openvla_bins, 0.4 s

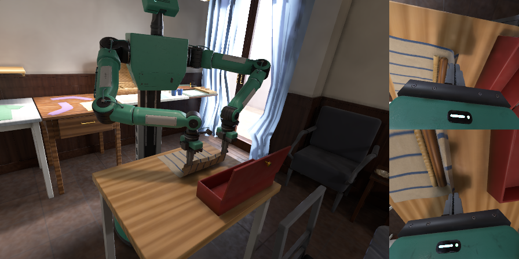R -24 153 976, -9 92 37, 63 34 -70, 2. L 160 114 1124, -9 93 37, 63 34 -70, 2. Base. Camera 605, 9 -92 -38

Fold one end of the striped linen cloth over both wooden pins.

94 124 169 128 128 128 0 95 124 168 128 128 128 0 128 128 128
